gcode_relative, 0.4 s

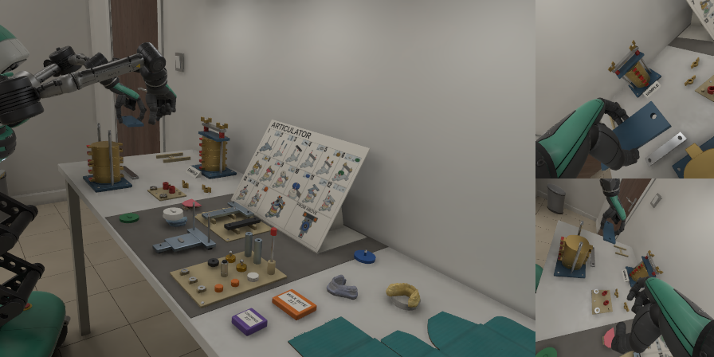R 606 -180 262, -1 1 -100, 20 98 1, 26, tips 17 18 107, 16 76 107, 6 44 74, -10 40 66, -22 39 59. L 502 171 210, -1 5 -100, -94 -33 0, 51, tips 16 -13 124, 24 -78 125, 6 -78 125, -10 -43 56, -22 -41 51. Base. Camera 650 -1449 513, 22 93 -31, 98 -21 6

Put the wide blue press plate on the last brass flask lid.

T1 G91 G1 X0.0 Y0.0 Z0.0 A0.0 B0.0 C0.0 S26.9
T2 G91 G1 X-48.1 Y-70.7 Z21.9 A-0.2 B-0.1 C2.9 S35.7
